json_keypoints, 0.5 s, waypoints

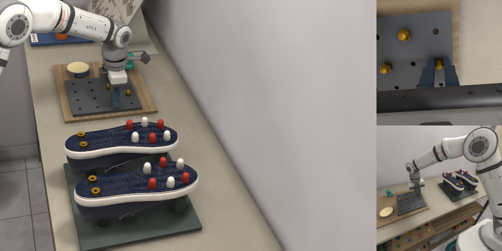R 530 334 817, 0 0 -100, 1 -100 0, 15. Base. Camera 281 -868 1663, 30 74 -60, 95 -31 10
{"arm": {"points": [529.8, 334.8, 936.8, 530.0, 351.6, 816.7, 530.4, 316.9, 816.9]}, "base": [0.0, 0.0, 0.000]}

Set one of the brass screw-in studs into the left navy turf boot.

{"arm": {"points": [526.6, 324.5, 966.7, 526.4, 334.0, 846.7, 527.7, 313.8, 846.8]}}
